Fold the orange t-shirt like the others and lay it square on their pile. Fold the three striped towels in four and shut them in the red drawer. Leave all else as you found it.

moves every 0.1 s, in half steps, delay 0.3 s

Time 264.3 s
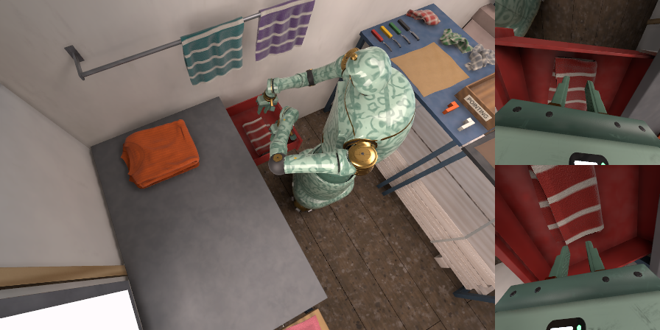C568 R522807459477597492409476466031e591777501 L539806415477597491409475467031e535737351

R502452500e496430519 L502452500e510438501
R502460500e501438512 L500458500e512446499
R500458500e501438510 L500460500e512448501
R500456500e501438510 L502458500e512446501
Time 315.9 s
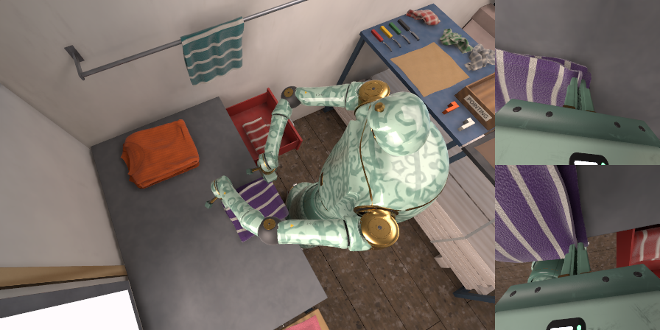C568 R523799356500600499456501590003e549720420 L475797326501600499455502589003e521712281

hold
hold
L502498500
R502498500500500500513 L502498500502500500513
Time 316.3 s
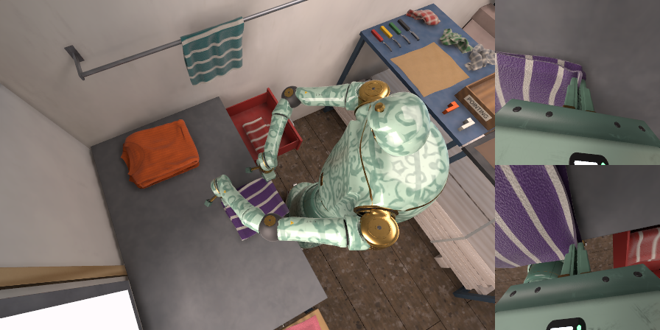C568 R522799357500600500456500590003e549720420 L474798327501600499455501589003e521713282

hold
hold
R500500500
hold
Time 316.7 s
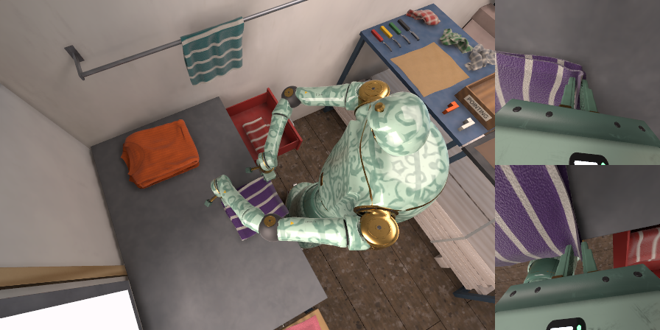C568 R523799357500600500456500590016e549720420 L475798327501600500455500589016e521713281

hold
hold
R492498515513500506500 L490500516512500508500
R485498531526498512500 L481498534525500514500
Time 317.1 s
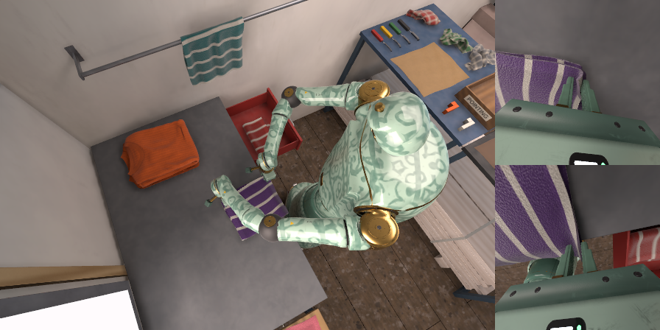C568 R522799357500600500456500590016e549720420 L475798327501600500455500589016e521713281

R482492535529496515500 L482494537529498517500
R482486535527496516503 L484486535529496517503
R484466535527492514500 L490466536527492516500e494480464
R486450535525488514505 L495450533523488514505
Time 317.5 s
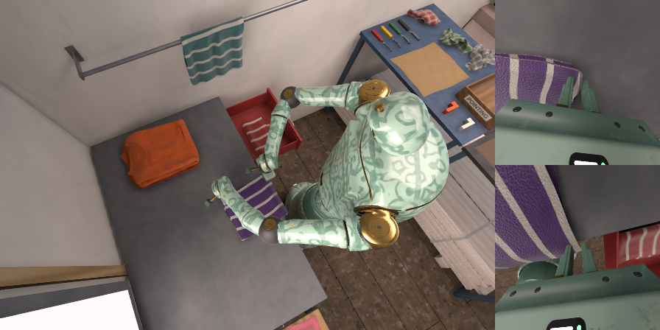C568 R520799362493599514455484588016e547718417 L472798332493599514455484588016e521713277

R487454533521484515500 L502450524521482515500
R489466530520480513504 L509462517521480515503
R490476528519478515500 L518472511519478515500
R492480526517476515503 L527478506517476517504
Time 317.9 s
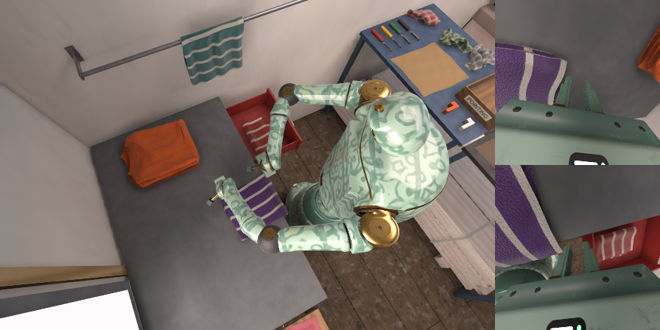C568 R516790370480593530451464579022e544710417 L470789339479593530451464579022e520708269

R494484525517476515500 L536480506519476517500
R496484525517476517503 L541482505519476517503
R498488523517476517500 L543486503519474519500
R498488523517476515504 L543486503519474519503
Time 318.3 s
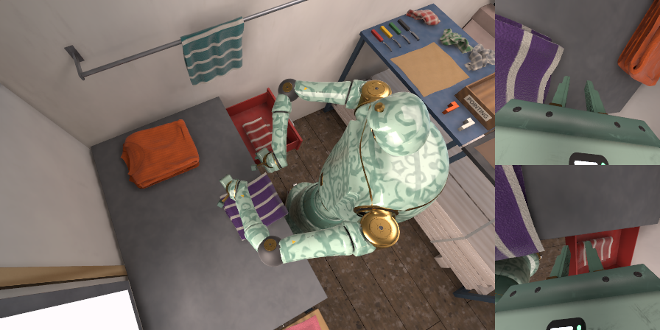C568 R514786375464586537443449564029e544707419 L476784341463585537444447564029e521706260

R497490521517476515500 L541488503517474519500
R497492519515476518500 L537490504515474520500
R496498515513474518500 L535496502513474520500
R496500513509474519504 L533502501510474521505
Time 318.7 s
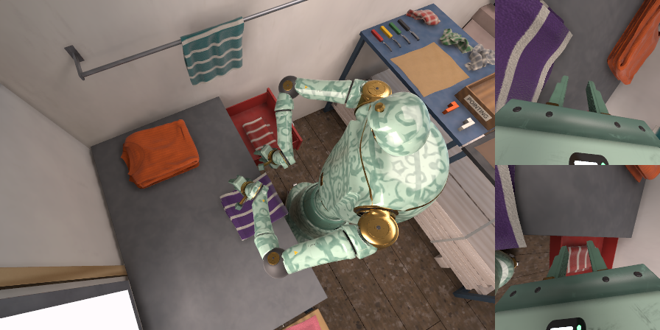C568 R514783380447575539440434546036e544706421 L485781342445574540442432545035e526716253

R496502513507474519500e517520528 L535506500508472523500
R496504511507472519503e524530535 L535510502508472523500
R498508511507472519500e526534534 L535514502508472523500
R497510509507472519500e525530530 L536518500508472523505
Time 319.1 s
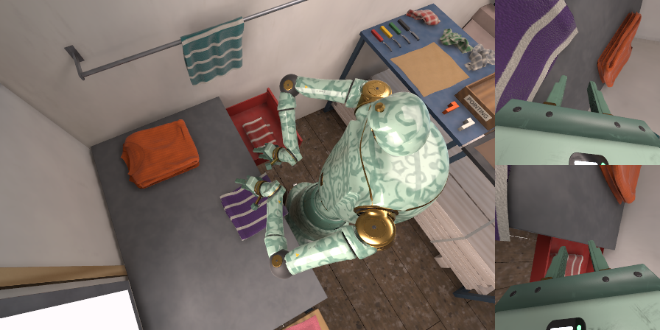C568 R513783383431564533443423529040e546708425 L493781342428561533446421528040e532729254

R497514505507474519500e525528526 L536522500508472521500
R499514504507476519500e522524521 L535522500507474519500
R503508504504484512500e512514514 L522514500506484513500
R502502500501494504503 L508504501
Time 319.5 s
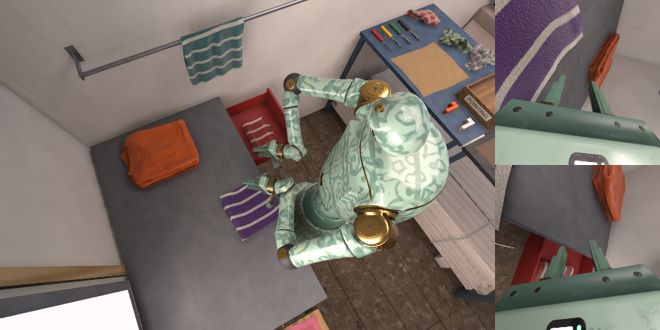C568 R512786385417552521450415513043e552714432 L500785342414546520455411512045e542743261

hold
L500500500
hold
hold
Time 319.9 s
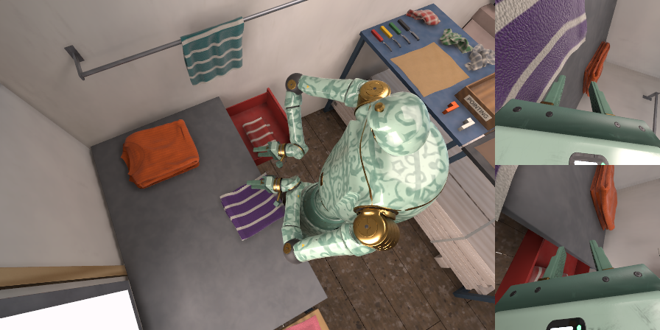C568 R512787385413547515453412508046e553716433 L503787342410541515460409507045e546748264

hold
hold
R500498500 B497497507
B493491518
B487485531
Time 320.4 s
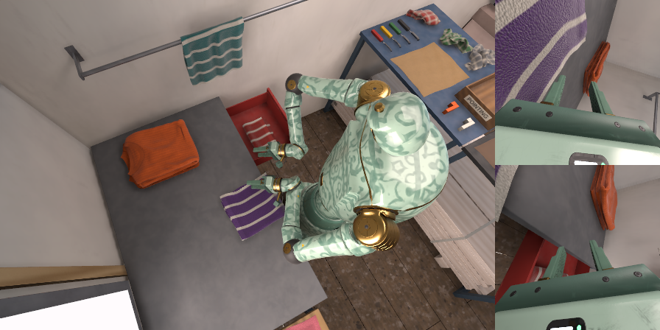C568 R512787385413547515453412508046e553716433 L503787342410541515460409507045e546748264

B482479542
B479473553
B476468562
B473465569
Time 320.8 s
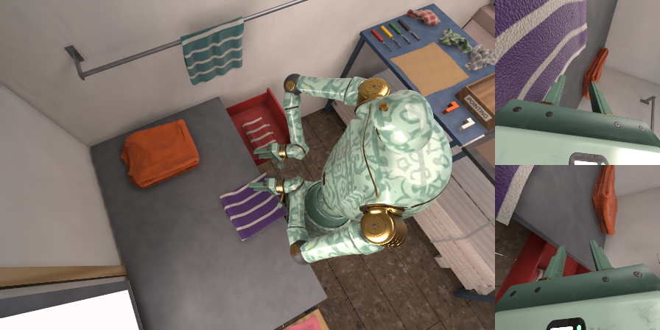C568 R514787381412547508453412504046e551716432 L508787338409541508459409503045e558748263

B471463573
B470461577
B470461577
B471463574
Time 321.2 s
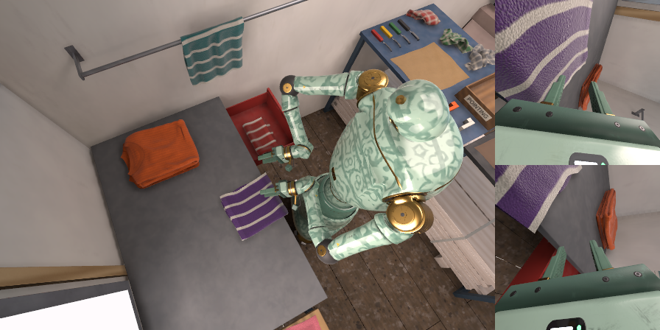C568 R519787372412547491453412495046e546716430 L523787328409541489459409495045e586748265

B472465570
B474468564
B478472555
B482477545
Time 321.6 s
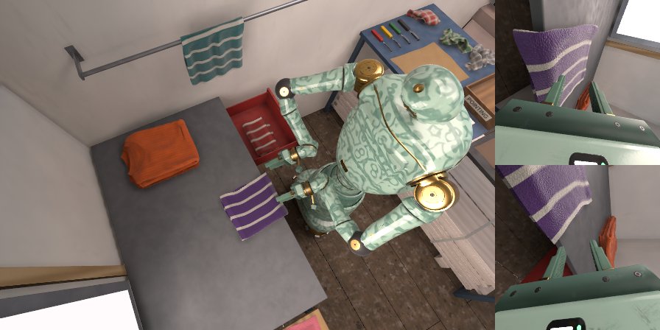C568 R528787363417547471455412484046e541716425 L541787321414541469462409486045e617748274

B487483534
B491490522
hold
hold
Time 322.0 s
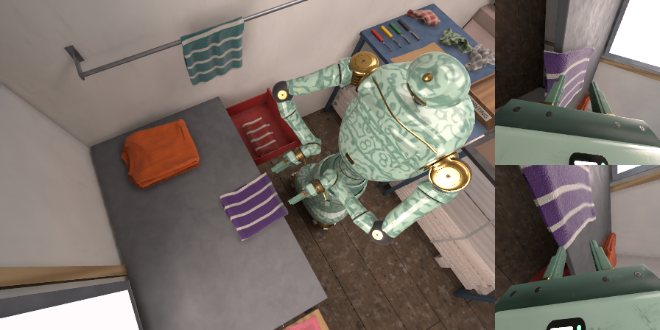C568 R534787359422547460458412478046e538716422 L553787319419541458464409481045e634748283

hold
hold
hold
hold
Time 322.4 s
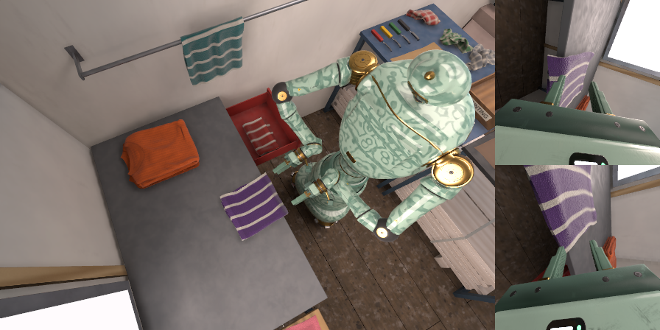C568 R535787358422547459458412477046e538716421 L554787319420541456464409480045e636748284

hold
R498514504498500504500e506520510 L501514503495500509507
R499526506496500507500e514540519 L502528505491500516514
R498532508495500509500e519548524 L502534508489500519500
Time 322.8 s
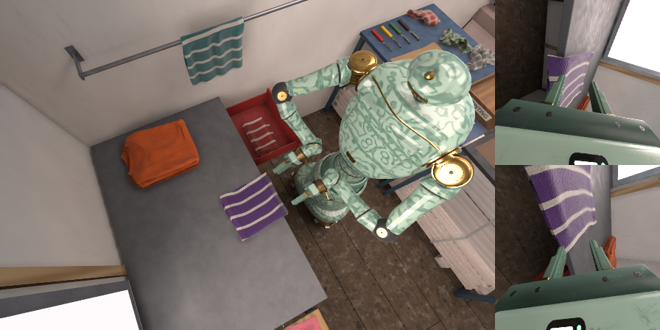C568 R535787358422547459458412478046e538716421 L554787319420541456464409480045e636748284

R498530508495500509500e520544522 L502532505489500519507
R499530506495500509500e521542520 L500532504489502519500
R498526504495500509500e522540519 L499532502490502518506
R497526501495498509500e522538514 L499532502490500518500
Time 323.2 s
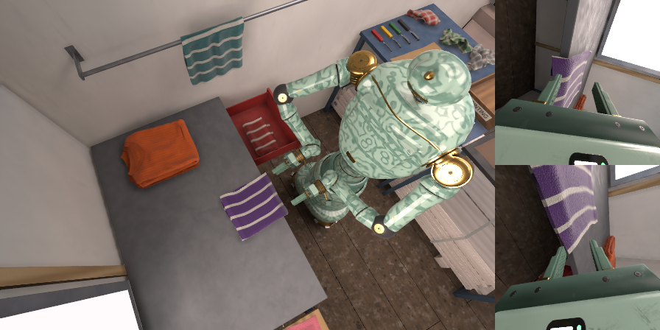C568 R534793360420542457463409480046e542725426 L554794320415527454477404487066e637752289

R498526499494498506500e522534510 L498532499490500518503
R493526496494500506500 L493534496490500518500
R488524493496500507500 L486532492491500516500
R484516491 L482522490493500512500
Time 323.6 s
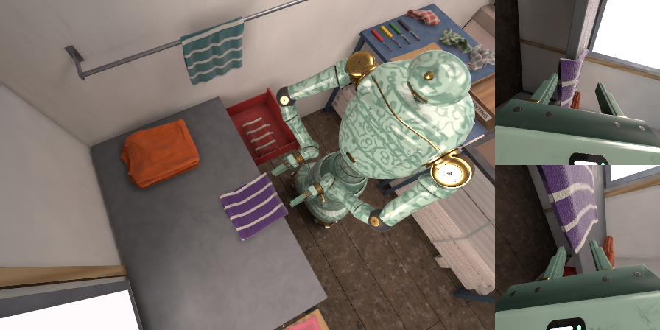C568 R533799360418535456469406483046e546734429 L554801320413511453490401494075e636755296

R484508491499500502500 L479510488496500507500
R481502489499500502500 L474500486
R477500487 L468498483
R475502487 L465500481500500500500
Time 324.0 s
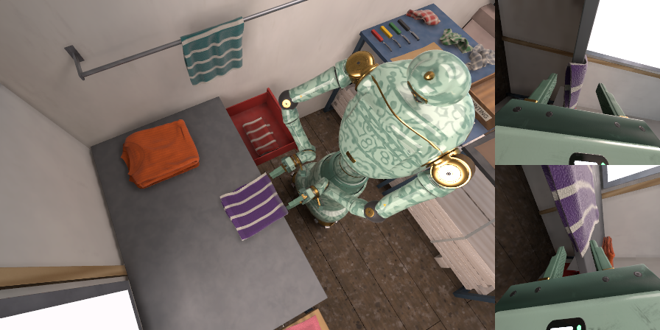C568 R530803358416531455472405485046e548736427 L550806318412500452500400500075e634757305

R475500487e500500500 L465500481
R484498491e502502505 L477498487
R495498497
hold
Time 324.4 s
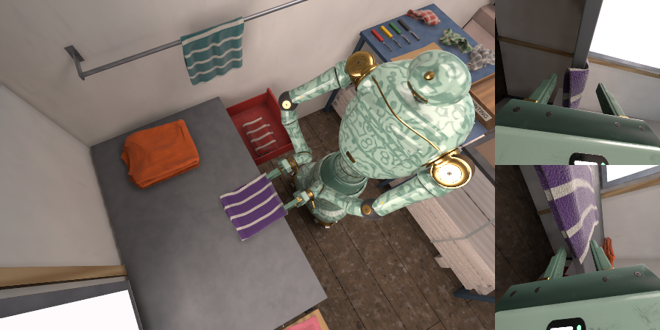C568 R525803355416531455473405485046e548735425 L542806314412500452500400500075e630755307

hold
L500500500
hold
L504496502500500500493
L509494505
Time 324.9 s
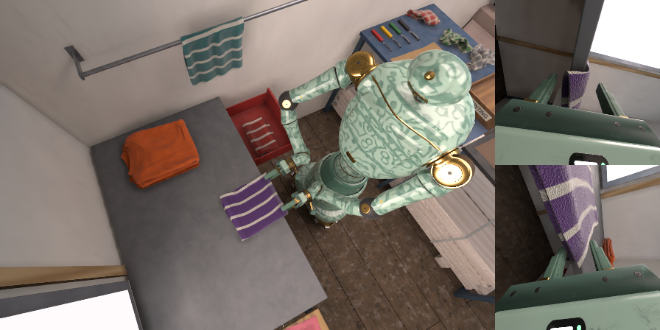C568 R524803355416531455473405485046e548735426 L541806314412500452500400500075e629755307

R500500500500500500494 L511494506500500500492
L512492507
R502498501500500500492 L512492507500500500492
L511492506
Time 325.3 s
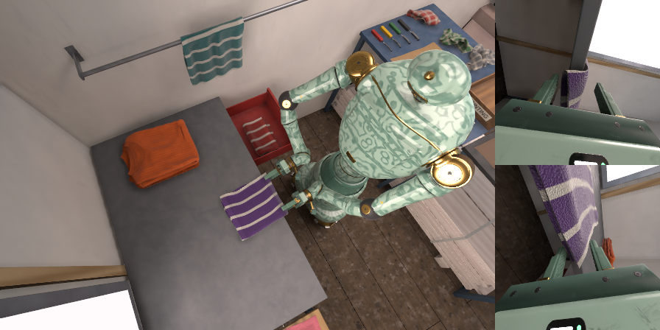C568 R524803355416531455473405485039e548735426 L543805314412500452500400500061e630755305

R500498500500500500492 L509492505500500500492
R500498500 L505492503
R500496500500500500495 L504494502499500502492
hold
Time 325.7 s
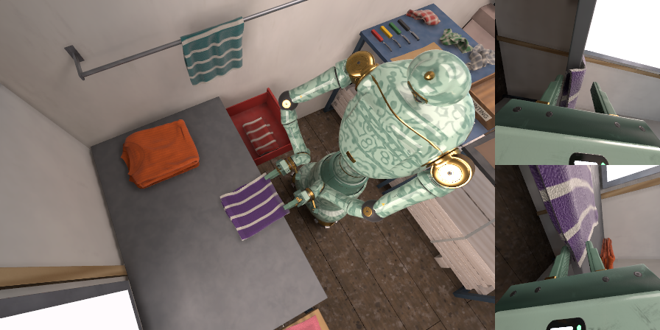C568 R524803355416531455473405485023e548735426 L545803316412501453500400500045e632755303

L502498501500500500492
hold
R502500501500500500492 L501500498500500500492
hold
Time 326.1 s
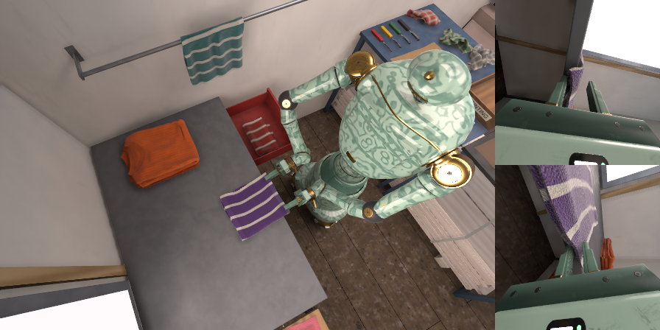C568 R524803355416531455473405485018e548735426 L545803316412500453500400500029e632755303

R500500500500500500496 L500500500500500500492
hold
R501498498500500500497 L500498500500500500494
hold
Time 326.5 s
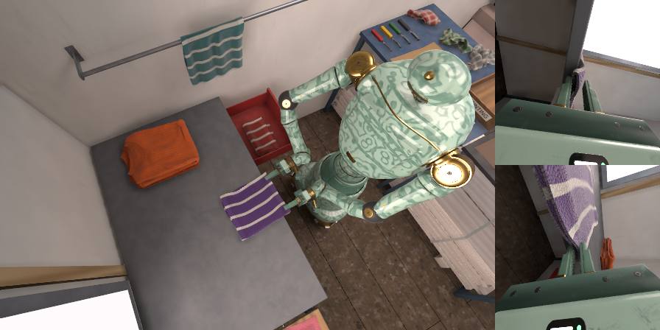C568 R524803355416531455473405485007e548735426 L545803316412500453500400500013e632755303

R502500501 L500500500500500500497
hold
hold
L502498501
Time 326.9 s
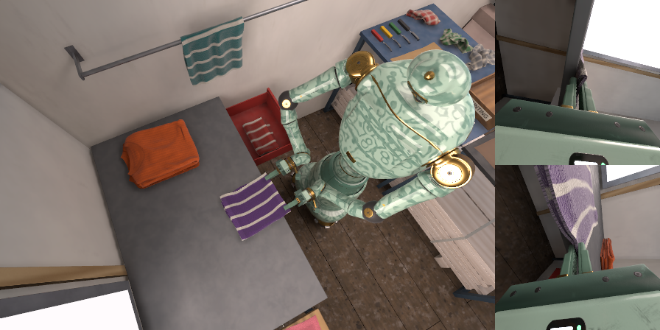C568 R524803355416531455473405485006e548735426 L545803316412500453500400500006e632755303

L502498501500500500497
hold
hold
R498476499501500498500 L498476499503500495500e494486469
R496454498502500496500 L495452497505500487500
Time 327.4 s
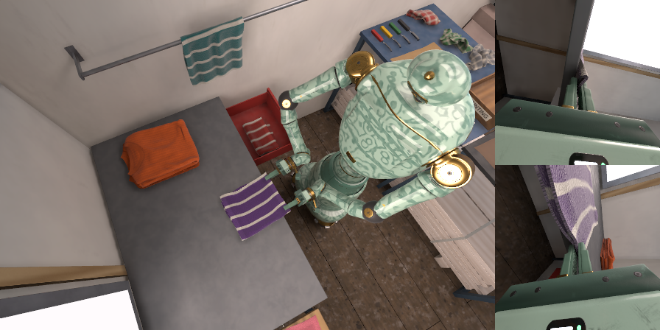C568 R524803355416531455473405485006e548735426 L545803316412500453500400499005e632755303

R493444496502500496500 L491444495508500482500
R493444496502500496500 L489444494510500482500
R489444494503500495500e476458510 L488446493511500481500
R485444494504500493500e476454507 L484446491512500479500
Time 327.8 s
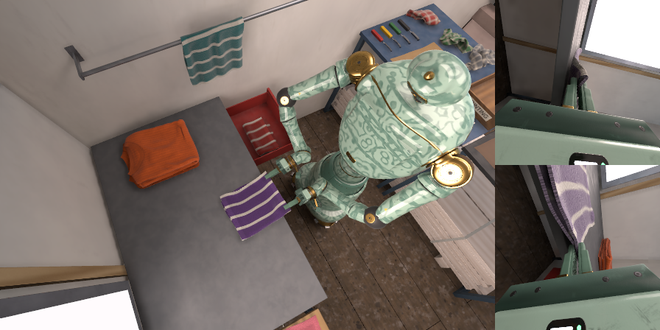C568 R523795355417533455471406484006e544731429 L544795315412510453491400496005e631751294

R484444491504500493500e477456508 L484448491512500479500
R484444491504500493500e481456510 L486446492512500479500
R486442492505498491500e481452510 L489446494512500479500
R488442493508498490500e483450511 L491446495512498482500
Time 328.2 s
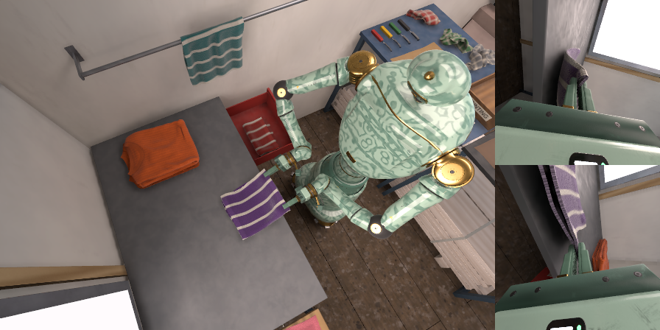C568 R521783353419538456466408482006e539722431 L541784314415527454476404488005e630745285

R489444494508498489500e483448511 L493446496511496481500
R489444494507498488500e484446512 L495442497511496481500
R491444495507496488500e488446509 L498444499511496481500
R493444496507496488500e490444515 L498444499511496481500
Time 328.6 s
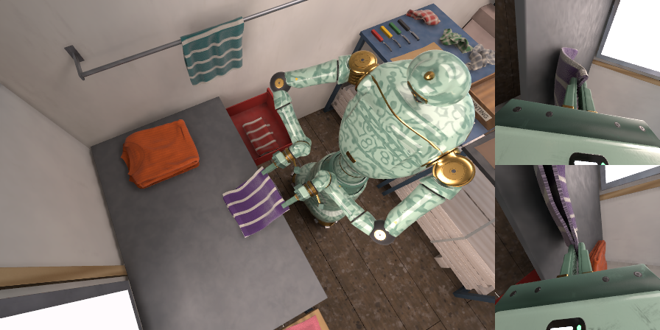C568 R518771352422546457460411477006e536711433 L539772312421543456463410480005e628740280

R496444498507496488500e492446514 L500444500511496481500
R498444499508496489500e494450515 L500444500512494482500
R500446500508494490500e497448514 L505446503512492482500e475490516
R503444499508490490500 L509444505512490482500e472494521
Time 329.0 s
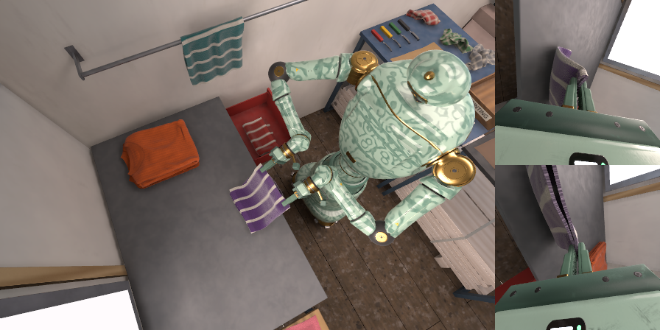C568 R516759351428555457453416472006e533699436 L539760312429557458451418472005e624736280

R504444500508490490500 L515444506511490483500e475500529
R508446502508490490500 L520446509510490485500e476506539
R511446501507490492500 L524446511510488485500e475512550
R512446502507490492500 L526446514511488483500e467488532
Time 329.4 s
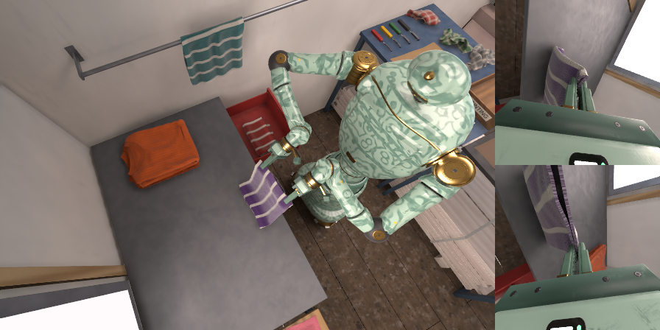C568 R517747350435562456449422464005e533688439 L541748313440569460443428461005e619735284

R514448503506490489500 L525448516510490485500e457414467
R512450502508492490500 L526450514509492487500e455358428
R509468500506494494500 L523470504507492488500e474390447
R505488498 L514488499
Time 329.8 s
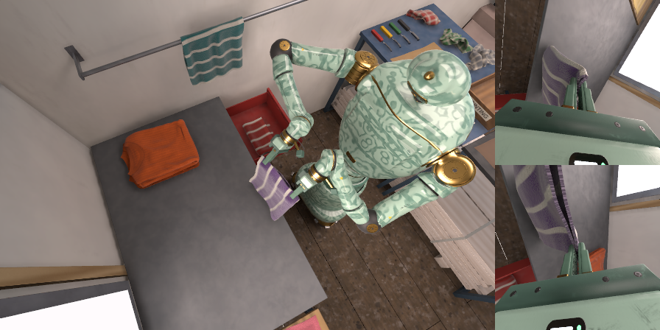C568 R519736351443568454447427457005e534679443 L546736316450578462439437452005e612729287

hold
hold
L500500500
R502498501
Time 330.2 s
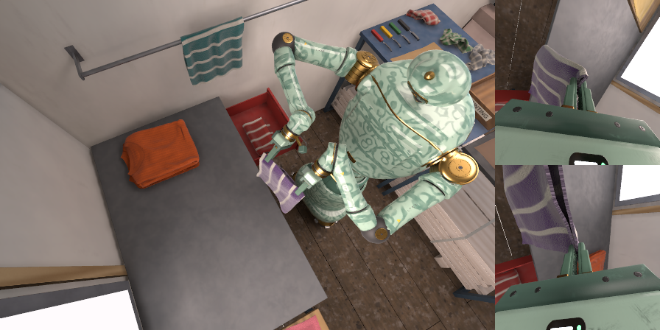C568 R520732351446571455446430454005e535675444 L549732317456582463437442448005e609715280

hold
Re496534507
Re493564512
R500500500e495578509
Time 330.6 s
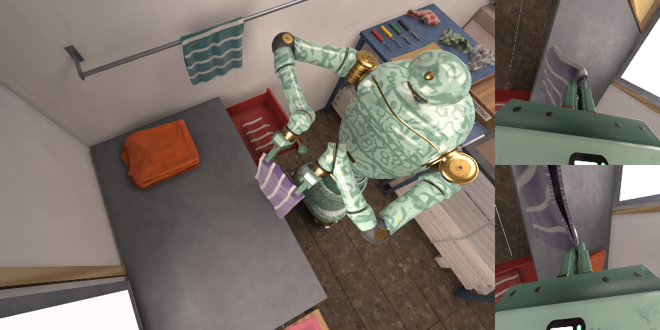C568 R520732351446571455446429454005e535675444 L549732317456582463437442448005e609715280

Re498578508
Re503578504
Re506580501
Re509580496
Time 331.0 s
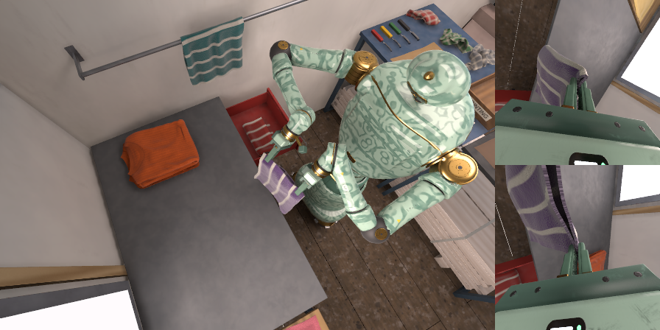C568 R520732351446571455446430454005e534690446 L549732317456582463437442448005e609715280

Re514582492
R501498498e517582486
Re521582482
Re527584476
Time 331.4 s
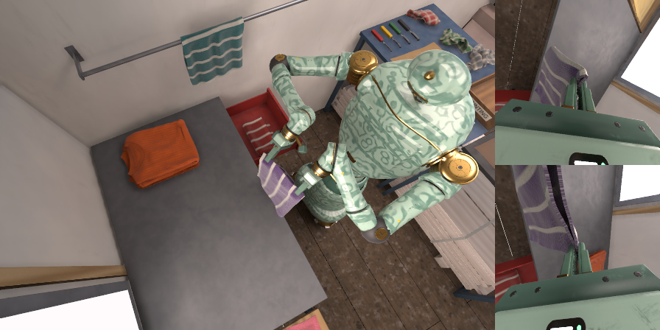C568 R520732351446571455446430454005e536707445 L549732317456582463437442448005e609715280

Re540606465
Re546600461
R500496500499500502500e551596453
Re578636424
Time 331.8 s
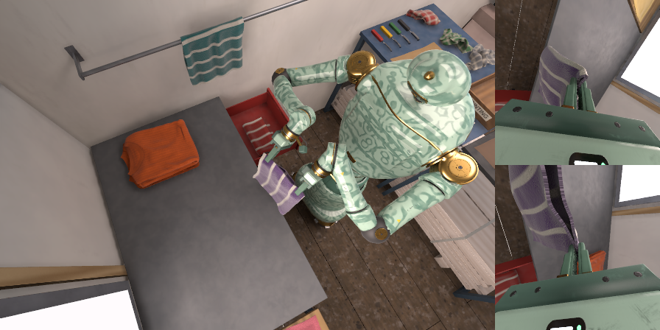C568 R520732351446571455446430454005e541722441 L549732317456582463437442448005e609715280

Re558586448
hold
hold
hold
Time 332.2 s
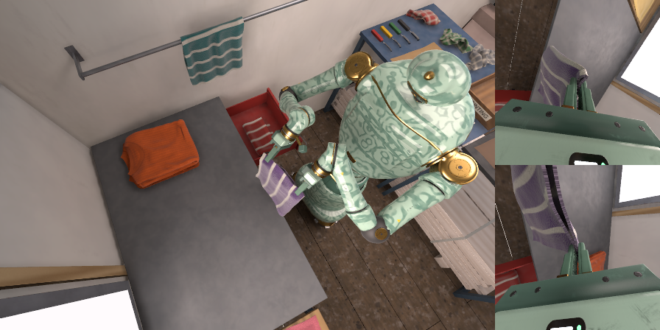C568 R520732351446571454446429454005e551740431 L549732317456582463437442448005e609715280

hold
B500500499
R502500501 B501498492
B502495480
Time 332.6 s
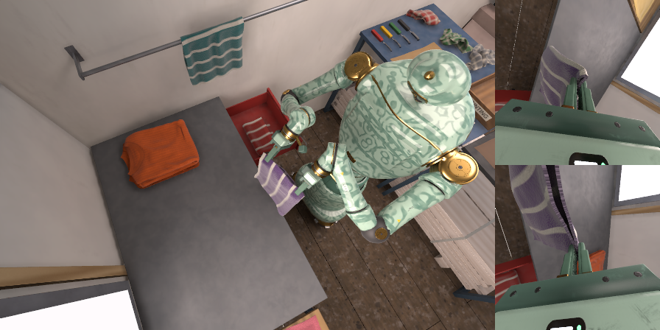C568 R520732351446571455446429454005e551740431 L549732317456582463437442448005e609715280

B503492467
B505489454
B506486444
B506484435
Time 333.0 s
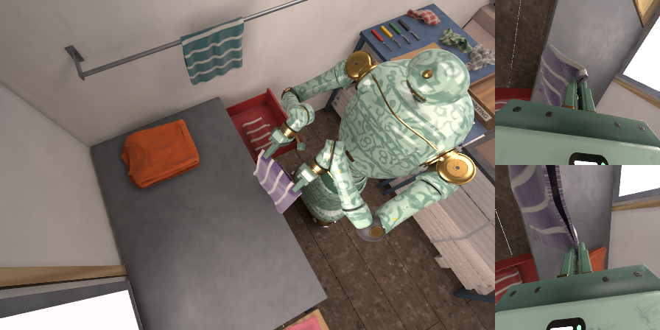C568 R517732359443571458444429457005e553740437 L544732324454582465435442451005e602715284

B506482429
B507481425
B507481424
B507482425
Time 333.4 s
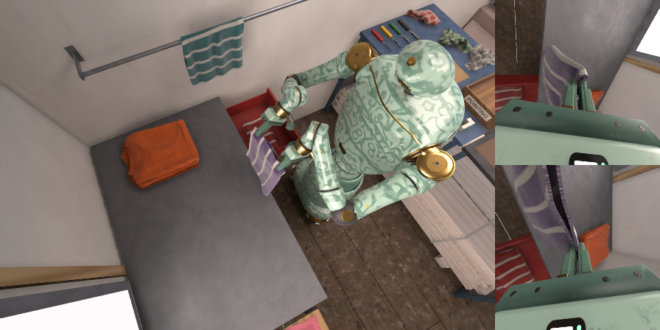C568 R510732390437571469437429468005e559740460 L529732350448582475427442464005e578715300

R502498500498502500500 B507483429
B506484436
B505486445
B504489455
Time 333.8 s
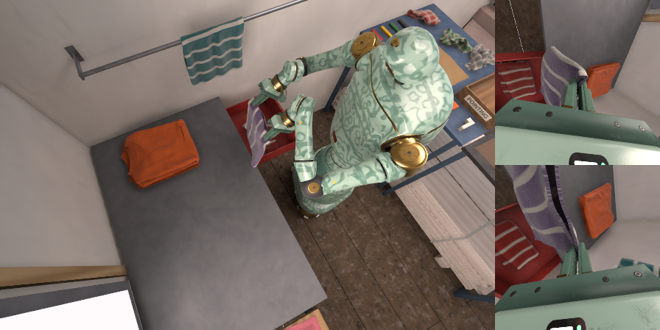C568 R508732427431571484431429483005e572740485 L519732384444582487420442481005e555715324

B503492466
B502495480
hold
hold
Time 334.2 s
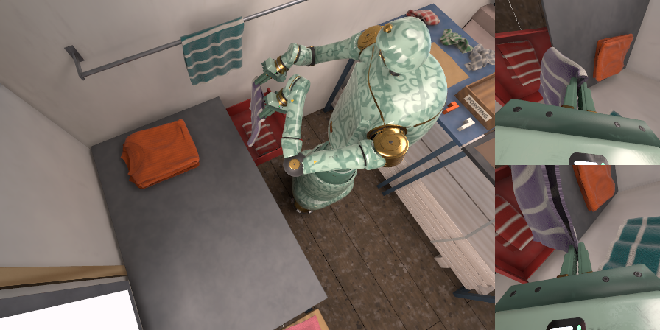C568 R512732451430571493430429494005e583740498 L516732406443582494419442493005e544715342

hold
hold
hold
hold
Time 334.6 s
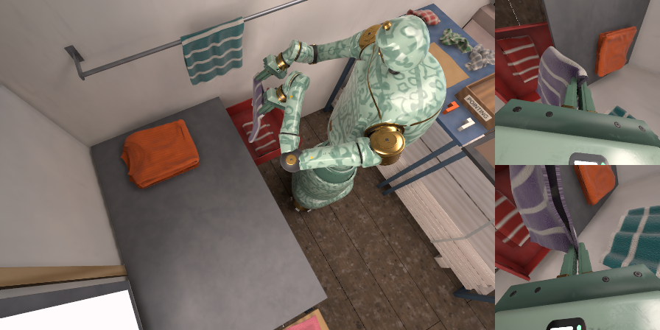C568 R512732453429571494430429494005e584740499 L516732408442582495419442494005e543715344

hold
hold
hold
hold
